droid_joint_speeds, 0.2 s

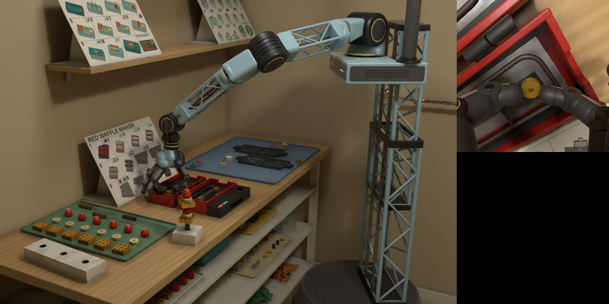R joints -37 94 -46 62 -106 -47 135, 853 204 45, 8 3 -100, 91 40 8, 18, tips 0 -24 158, 30 99 175, 0 18 161, -30 95 176. Torso joints 844. Camera 612 2224 825, 0 -96 -29, -100 0 0

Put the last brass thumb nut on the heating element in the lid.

[-0.03, -0.10, -0.01, 0.13, 0.00, -0.03, -0.06, 0.82, 0.000, -0.018, 0.000, 0.000, 0.073, -0.041, 0.000, 0.029, 0.000, 0.000, 0.070, -0.035, 0.000]
